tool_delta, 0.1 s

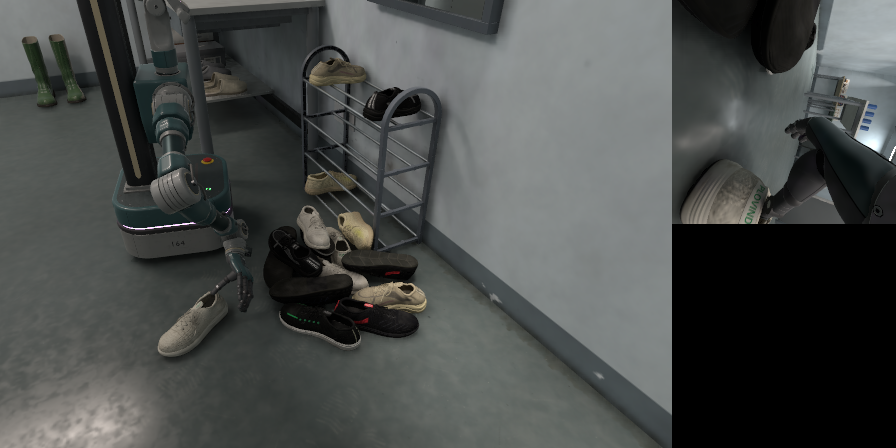R -303 971 994, -45 57 -69, 84 1 -54, 96, tips 13 -14 122, 21 108 123, 4 108 125, -12 108 121, -28 106 101. Base. Camera 1057, 1 57 82, 100 -2 0

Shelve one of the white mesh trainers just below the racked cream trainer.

R504487503500503501500t503500501m500500500r500500500l500500500 B500500500
